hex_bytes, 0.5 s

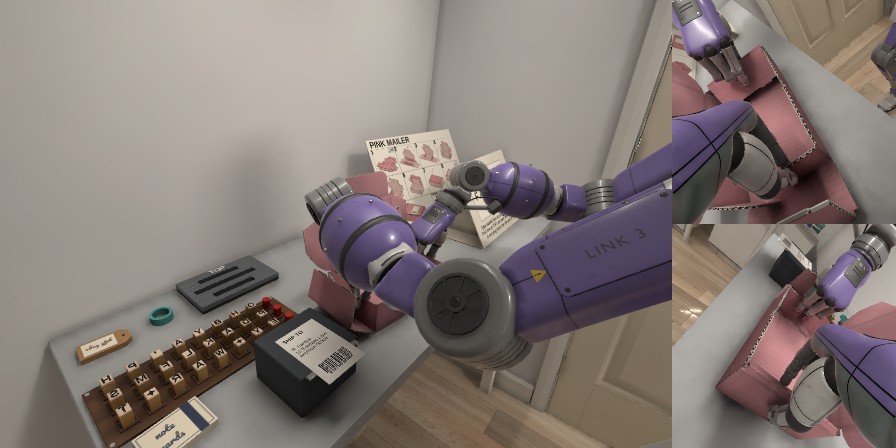R 196 398 701, -11 98 13, -80 -1 -60, 15, tips 15 26 124, 15 68 125, 6 44 74, -10 41 66. L 50 404 567, -16 98 -13, -73 -20 -65, 0, tips 15 -38 124, 17 -49 124, 6 -45 63, -10 -42 56. Base. Camera 449, 0 39 92, 100 -1 0

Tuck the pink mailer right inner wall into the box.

7D77F08147688007FAFFF8299D172685464371380480B7C08008017BD800800800800800800FFF800800800800800800800800800800800800800800800
